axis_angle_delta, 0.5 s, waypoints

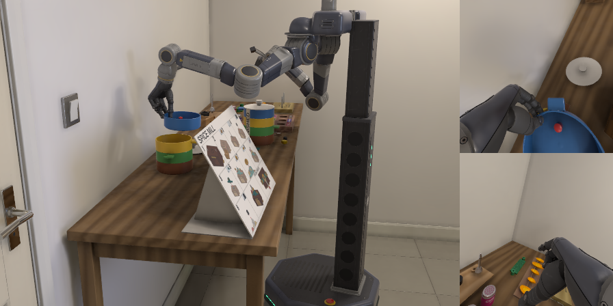R 503 -417 250, 53 -23 -82, 29 -86 43, 72, tips 15 -13 123, 15 106 124, 7 44 74, -10 40 66, -22 39 60. L 513 471 196, -31 9 -95, -90 29 32, 0, tips 16 -38 124, 23 -54 125, 6 -53 125, -10 -42 56, -22 -42 51. Base. Camera -431 2070 596, 38 -88 -28, -92 -40 0

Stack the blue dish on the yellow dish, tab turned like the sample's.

right position: 0.0 0.0 0.0; thumb: 0.0 0.0 0.0; index: 0.1 0.0 0.0; middle: 0.0 0.0 -0.1; ring: 0.0 0.0 0.0; little: 0.0 0.0 0.0
left position: -1.3 5.2 -0.8; rotation: 0.03 0.02 -1.00 17.9; gripper: 0.0; thumb: -0.1 -1.0 -0.4; index: -0.1 0.4 -0.1; middle: -0.1 0.6 -0.3; ring: 0.0 -0.1 -0.1; little: 0.0 0.0 0.0
